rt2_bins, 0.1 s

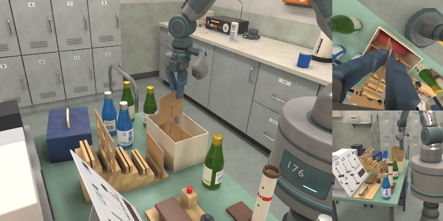R 255 -464 218, 0 1 -100, -22 98 0, 2. Base. Camera 840 244 628, -53 -71 -46, -81 58 3

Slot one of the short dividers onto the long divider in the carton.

0 128 128 124 128 128 128 255 128 128 128
